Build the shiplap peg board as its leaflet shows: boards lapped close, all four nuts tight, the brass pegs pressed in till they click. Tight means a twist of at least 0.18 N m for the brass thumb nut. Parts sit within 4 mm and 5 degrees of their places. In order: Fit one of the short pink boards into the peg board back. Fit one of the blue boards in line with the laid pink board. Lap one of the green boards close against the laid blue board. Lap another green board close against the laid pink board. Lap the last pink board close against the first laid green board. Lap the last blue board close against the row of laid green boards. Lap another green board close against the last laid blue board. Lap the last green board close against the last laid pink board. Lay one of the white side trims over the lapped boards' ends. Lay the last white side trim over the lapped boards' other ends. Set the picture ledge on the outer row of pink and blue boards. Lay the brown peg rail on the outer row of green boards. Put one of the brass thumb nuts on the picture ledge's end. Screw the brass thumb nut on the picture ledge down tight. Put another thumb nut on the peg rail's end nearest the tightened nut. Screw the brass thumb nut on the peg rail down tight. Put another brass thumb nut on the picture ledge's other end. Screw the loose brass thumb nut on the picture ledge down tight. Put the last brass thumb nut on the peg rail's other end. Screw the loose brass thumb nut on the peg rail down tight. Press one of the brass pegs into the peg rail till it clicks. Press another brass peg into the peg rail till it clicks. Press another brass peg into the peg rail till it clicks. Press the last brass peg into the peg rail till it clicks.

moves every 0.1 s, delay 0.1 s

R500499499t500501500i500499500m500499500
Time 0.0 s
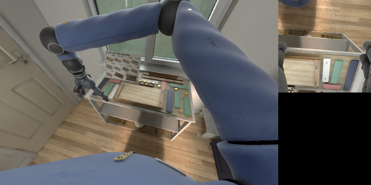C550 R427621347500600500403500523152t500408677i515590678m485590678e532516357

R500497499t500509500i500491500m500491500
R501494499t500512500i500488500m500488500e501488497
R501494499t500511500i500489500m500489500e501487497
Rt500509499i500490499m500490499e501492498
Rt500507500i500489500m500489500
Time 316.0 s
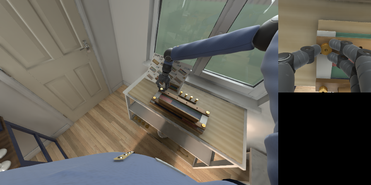C550 R558669410500600500573500432014t500481676i515518678m485516678e626526345

R501498501500552500500
R501497501500552500500e506519499
R501497501500552500500
R502497500500552499500
R502498500500552499500
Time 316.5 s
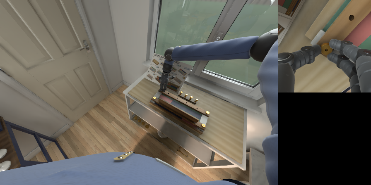C550 R559669410499600500487500401014t500482676i515519678m485517678e631536343

R501498500500552500500e505517498
R501497499500551500500
R501497499500550500500
R501498499499550500500
R501497498499550500500
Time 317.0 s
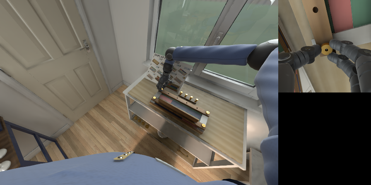C550 R560668410500600500413500451014t500482676i515519678m485517678e635545342

R500498498500550500500e503513499
R500498498500549500500
R500498498500550500500
R499498498500550500500
R499498498500550500500e501512499
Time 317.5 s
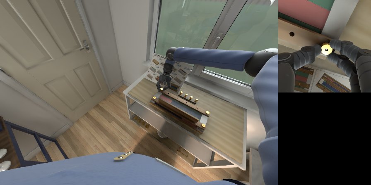C550 R560669409499600500408499540014t500482676i515519678m485517678e637554340

R499498498499550500500
R498497499499550500500
R498498499500549500500
R498498499500549500500e500511499
R498498499500550500500
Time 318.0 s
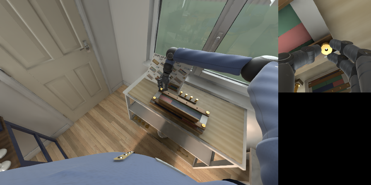C550 R559669409499600500474500597014t500482676i515519678m485517678e638561339

R498498500500547500500t500507498i500492498m500494498
R498498500500533500500t500502499i500498499m500499499e498497502
Rt500499500i500501500m500501500e497484504
R500497500500485499500t500499499i500503500m500503500
R500498500500462499500t500498499i500504500m500504500
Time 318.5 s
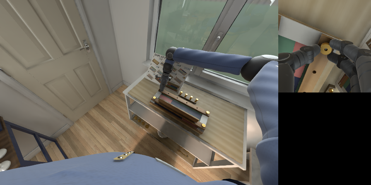C550 R559668409500600500528500596017t500479676i515520678m485517678e638560339

R500499499500451500500t500497499i500505500m500505500e499489501
R500499499500450500500t500497500
R501498500501450500500i500501500m500504500
R500499500501450500500e498486503
R500498501500450500500t500499501
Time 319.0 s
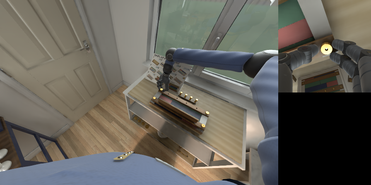C550 R560670409500600500444500583025t500476676i515524678m485523678e637555340

R499497501500450500500
R499498501500450500500
R499498501501450500500t500499500e494487503
R499498501501451499500
R498498500500450499500
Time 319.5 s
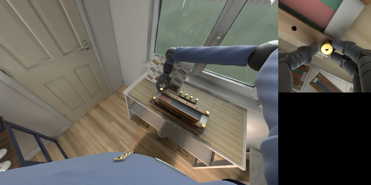C550 R560669410499600500400499507027t500475677i515524678m485524678e635546341

R498498500500449500500e492485504
R499499501500449500500
R499498501501451500500
R498498500501454500500
R497498500500455500500
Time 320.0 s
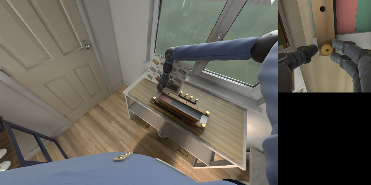C550 R560668410500600500433500425027t500474677i515524678m485524678e632537343

R497498499500452500500
R497498499500450500500
R497498499501449500500
R497499498501448500500
R498498498501448500500
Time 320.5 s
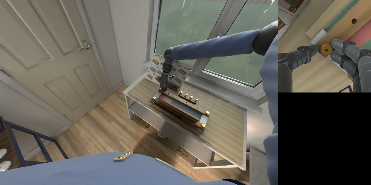C550 R559668410500600500516500401027t500474677i515524678m485524678e628530344

R498498499500448500500e487482504
R498499498500448499500
R497499498501447500500
R498499497501447500500e487482502
R500498497500446500500
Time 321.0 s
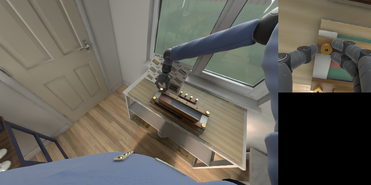C550 R558669410500600500590500457027t500474677i515524678m485524678e622520346

R499498497500446500500t500502500i500497500m500498500
R500499498500446500500t500505500i500495500m500496500e482481503
R500499498501446500500i500495500m500496500
R500498498500456500500t500505500i500495500m500496500e488490502
R499498498500473500500t500505500i500499500m500496500e503505500
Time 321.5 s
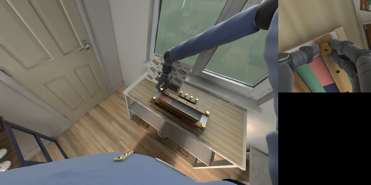C550 R559669409500600500586500551020t500479677i515520678m485521678e613509347

R500499499500488500500t500502500m500496500
Ri500497499m500499500
Rt500506498i500493498m500498499
Rt500511496i500491497m500495498
Rt500513494i500490496m500493497
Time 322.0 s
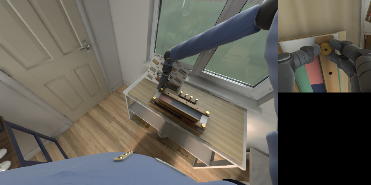C550 R559668409500600500576500565016t500480677i515519678m485518678e613509347

R499499499t500512495
R499499499500505500500i500489497m500493498e508511500
R499498500500524500500e517522499
R499498501500544500500
R499499501500552500500
R499498501500552500500
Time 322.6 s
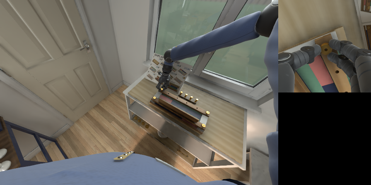C550 R558668409500600500593500536014t500481676i515518678m485517678e619515346

R499498501500552500500
R499498501500552500500e509522500
R499498501499552500500
R499498501499552500500
R500498501500552499500
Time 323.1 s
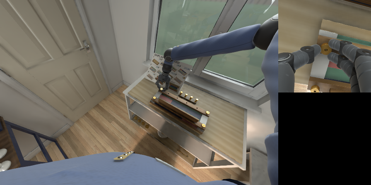C550 R558668410500600500584500445014t500481676i515518679m485517678e626526345

R501498501500552499500e507519499
R501498501500552500500
R501498501500552500500
R501498500500552500500e506518498
R501498500500552500500i500490496m500491497
